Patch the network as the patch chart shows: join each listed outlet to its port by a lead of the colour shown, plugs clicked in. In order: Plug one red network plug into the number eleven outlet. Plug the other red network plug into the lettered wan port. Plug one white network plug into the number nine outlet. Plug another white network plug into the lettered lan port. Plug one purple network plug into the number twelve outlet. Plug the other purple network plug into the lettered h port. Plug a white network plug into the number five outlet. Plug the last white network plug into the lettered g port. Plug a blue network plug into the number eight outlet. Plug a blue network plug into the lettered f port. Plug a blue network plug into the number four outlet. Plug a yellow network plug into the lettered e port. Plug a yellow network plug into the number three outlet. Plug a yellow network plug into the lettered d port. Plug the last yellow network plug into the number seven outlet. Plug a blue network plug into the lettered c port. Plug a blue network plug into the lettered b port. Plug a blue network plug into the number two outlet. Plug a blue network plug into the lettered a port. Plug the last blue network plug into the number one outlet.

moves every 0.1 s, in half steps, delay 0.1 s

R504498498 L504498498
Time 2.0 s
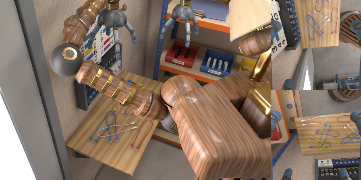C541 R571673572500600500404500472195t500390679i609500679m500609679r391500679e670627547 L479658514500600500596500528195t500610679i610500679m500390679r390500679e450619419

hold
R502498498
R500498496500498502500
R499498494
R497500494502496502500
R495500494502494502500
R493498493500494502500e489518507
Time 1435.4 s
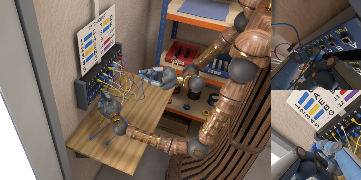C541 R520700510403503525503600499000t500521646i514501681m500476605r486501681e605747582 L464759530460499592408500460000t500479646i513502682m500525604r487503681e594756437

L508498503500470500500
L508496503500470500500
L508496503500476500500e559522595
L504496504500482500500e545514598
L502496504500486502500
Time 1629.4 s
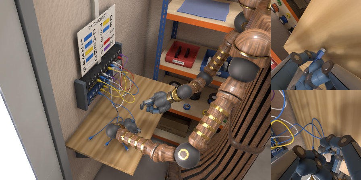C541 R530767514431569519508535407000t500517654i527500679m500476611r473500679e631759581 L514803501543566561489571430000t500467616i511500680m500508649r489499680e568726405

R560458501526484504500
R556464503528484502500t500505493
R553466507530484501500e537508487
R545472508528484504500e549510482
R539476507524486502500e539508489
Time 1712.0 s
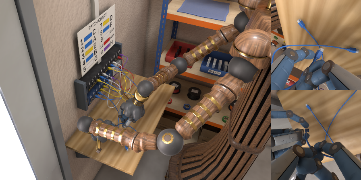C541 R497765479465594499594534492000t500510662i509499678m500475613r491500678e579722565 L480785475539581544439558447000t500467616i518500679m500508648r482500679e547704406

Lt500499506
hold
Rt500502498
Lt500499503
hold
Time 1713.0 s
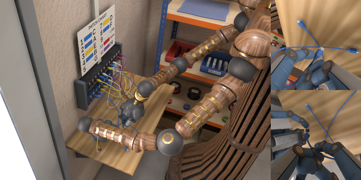C541 R497765479465594499594534492000t500512659i509500678m500475613r491500678e579722565 L480785475539581544439558447000t500467616i518500679m500508648r482500679e547704406

hold
Rt500499502 L504500502
Rt500499502 Lt500499503
L506500499
Rt500502497 L506500499
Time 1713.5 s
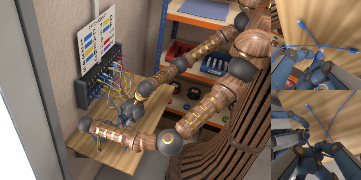C541 R497765479465594499594534492000t500510662i509499678m500475613r491500678e579722565 L480785475539581544439558447000t500467616i518500679m500508649r482500679e547704406

L504500502t500499504
L504500502
Rt500502498 Lt500499505
Lt500499506
hold
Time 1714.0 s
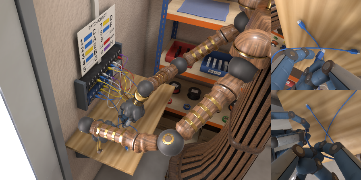C541 R497765479465594499594534492000t500511659i509500678m500475613r491500678e579722565 L480786475539581544439558447000t500467616i518500679m500508648r482500679e548705406

hold
Lt500499503
Rt500501500
Li497500500
Rt500500501 Lt500499504i492500499r508500499
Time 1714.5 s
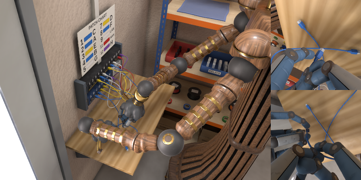C541 R497765479465594499594534492000t500512659i509500678m500475613r491500678e579722565 L480786475539581544439558447000t500467616i517500679m500508649r482500679e548705405

Rt500500501
Rt500499502 Lt500499505i492500498r508500498
Rt500499502 Li492500497r509500497
Lt500499506i489500496r510500496
Rt500502497 Li488500495r511500496
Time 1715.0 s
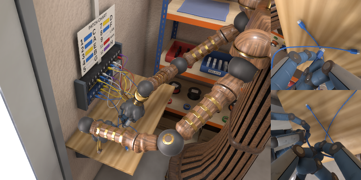C541 R497765479465594499594534492000t500510662i509499678m500475613r491500678e579722565 L480786475539581544439558447000t500467616i512500679m500508649r488500680e548705405

Lt500499503i486500493r513500494
Li484499491r516500491
Rt500502498 Li485499491
hold
hold
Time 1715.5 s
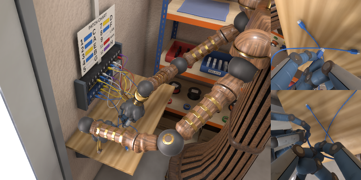C541 R497765479465594499594534492000t500512659i509500678m500475613r491500678e579722565 L480786475539581544439558447000t500467616i511500680m500508648r488500680e548705405

Rt500509490i508500501r492500501
hold
Rt500508491
Ri508500501r492500501
Ri508500500r492500500
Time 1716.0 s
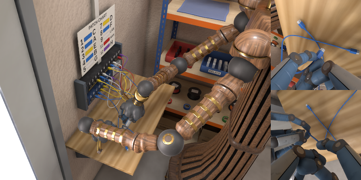C541 R497765479465594499594534492000t500517653i515500679m500476612r484500679e579722565 L480786475539581544439558447000t500467616i511500680m500508648r488500680e548705405

Ri508500500r492500500
Rt500504497i508500500r492500500
Rt500504498r495500500
Rt500504497
Rt500505493
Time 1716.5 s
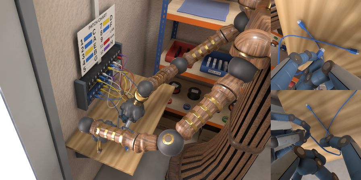C541 R497765479465594499594534492000t500517654i526500679m500477612r474500679e579722565 L480786475539581544439558447000t500467616i511500680m500508648r488500680e548705405

Rt500505493
Rt500505493
hold
R506492501
R510484503t500504496
R514474505502502504500
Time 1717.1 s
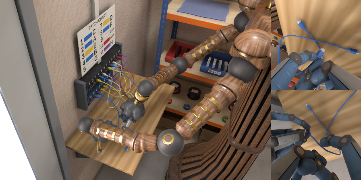C541 R498764479465594499594534492000t500518650i527500679m500476612r473500679e579722565 L480786475539581544439558447000t500467616i511500680m500508648r488500680e548705405

R518468504503502506500t500504497
R529464507503502510500t500504497
R537462513503506512500t500504498
R548470520503510516500
R556480525504512520500t500503498
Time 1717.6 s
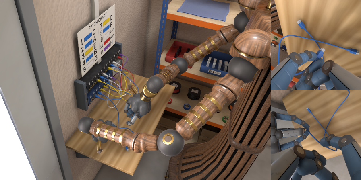C541 R505755482457590502590542489000t500517653i527500679m500476612r473500679e580724567 L480786475539581544439558447000t500467616i511500680m500508648r488500680e548705405

R565492534504516524500t500504497
R574498540504520526500t500505494
R578500541506522528500t500505493
R576500541506522528500
R567502536504518524500
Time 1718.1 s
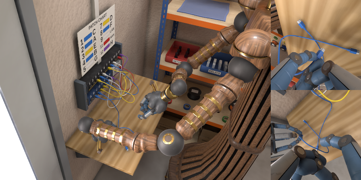C541 R523753492438578513574563477000t500518652i527500679m500477612r473500679e592737575 L480786475539581544439558447000t500467616i511500680m500508648r488500680e548705406

R557502529504516520500
R540502523505514516500e534524497
R527500516505508510500t500504497e535524489
R517500509502504504500
Rt500504498
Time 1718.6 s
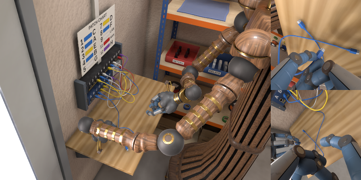C541 R534753499430568522562573471000t500518652i527500679m500476612r473500679e603746577 L480786475539581544439558447000t500467616i511500680m500508648r488500680e547705406

Rt500503498
Rt500503498
Rt500504497
Rt500505493 L502494500504502502500
L504490500508502503500
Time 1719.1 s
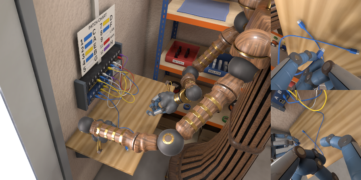C541 R534753499430568523561574471000t500516655i527500679m500477612r473500679e604746576 L480786475539581544438559447000t500467616i511500680m500508648r488500680e547705406

Rt500505493 L504486498515504507500
Rt500504495 L506484495523504510500
L505480493527506512500
L505476493531506513500
L504474496533508513500
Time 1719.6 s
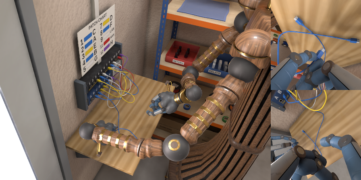C541 R534753499430568523561574471000t500518651i527500679m500476612r473500679e604746576 L480781474535574557431562462000t500467616i511500680m500508648r488500680e553708402

Rt500504497 L504476496533508515500
L504474498531504515500
Rt500504498 L506472499530502517500
L507468505528500520500
Rt500503498 L505464510526496522500e542538500
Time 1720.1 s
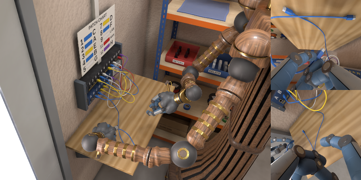C541 R534753499430568523561573471000t500517653i527500679m500476611r473500679e604746577 L481774474527559576420558484000t500467616i511500680m500508648r488500680e562715399

Rt500504497 L503458514526490522500
Rt500505494 L504456518524488524500
Rt500505493 L504456520522488526500
L504456520524488526500
L502454524524488524500
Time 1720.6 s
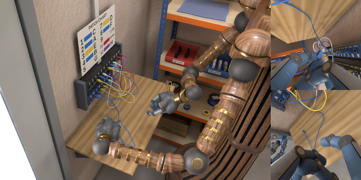C541 R534753499430568523561574471000t500518652i527500679m500477612r473500679e604746577 L480762479508544589410541488000t500467616i511500680m500508648r488500680e577726398

L501454530522488524500
L498454540522488524500
L496452547520488524500
Rt500504497 L493450553520488524500
Rt500504498 L491452557520488524500
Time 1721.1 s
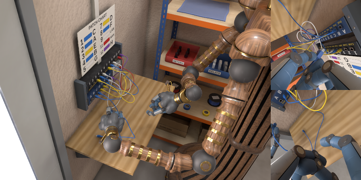C541 R534753499430568523561573471000t500518652i527500679m500476611r473500679e604746577 L478749489489525596404521483000t500467616i511500680m500508648r488500680e589738405

L489456559516488523500
Rt500503498 L487460555514486521500
Rt500504497 L485466554512484517500
Rt500505494 L482472552509482515500
Rt500505493 L480478548507482511500
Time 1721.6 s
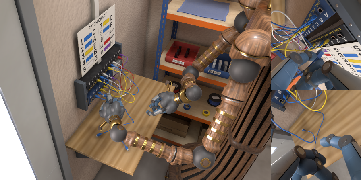C541 R534753499430568523561574471000t500517654i527500679m500477612r473500679e604746576 L473738504473509596404505473000t500467616i511500680m500508648r488500680e593747417

L478482546505480510500
L476486546503482508500
L480490544501486506500
L481494538500490504500
Rt500504497 L485498535502492502500
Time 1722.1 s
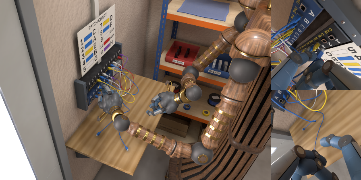C541 R534753499430567523561574471000t500518651i527500679m500476611r473500679e604746576 L465734516459503591409499459000t500467616i511500680m500508648r488500680e594752426

L489500529
Rt500504498 L494502523
Rt500503498 L497500514
Rt500503498 L501500508
Rt500504497
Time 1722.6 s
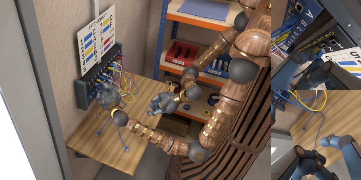C541 R534753499430567523561574471000t500517654i527500679m500476612r473500679e604746576 L462734522457502590410499457000t500467616i511500680m500508648r488500680e591752428

Rt500505493
Rt500505493
Rt500505493
Rt500504495 L502498502
L500498502500504500500
